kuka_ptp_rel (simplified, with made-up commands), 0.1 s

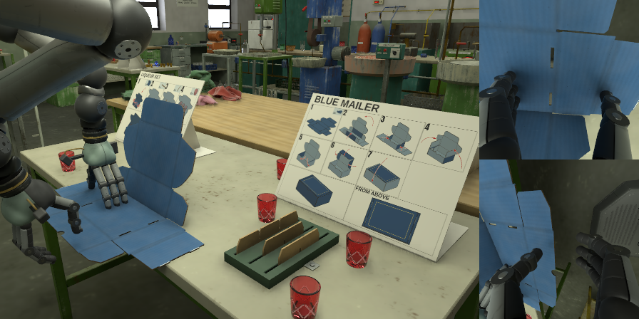R joints 79 1 -134 130 -80 -54 43, 299 -86 812, 39 2 -92, -92 -6 -39, 54, tips 0 -37 145, 23 35 147, 0 35 147, -23 35 147. L joints 79 24 -111 93 -65 -12 68, 480 108 797, 0 -1 -100, 0 100 -1, 126, tips 0 77 144, 23 -75 146, 0 -75 146, -23 -74 146. Torso joints 790. Base. Camera 99 -823 1220, 65 68 -33, 72 -69 -1

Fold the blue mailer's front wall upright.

R: PTP_REL {A1 -0.16, A2 -1.29, A3 -1.48, A4 -2.48, A5 1.08, A6 -0.82, A7 0.37}
R: GRIP(54.9)
L: PTP_REL {A1 -0.16, A2 -0.13, A3 -0.09, A4 -0.27, A5 0.14, A6 -0.02, A7 -0.12}
L: GRIP(119.5)
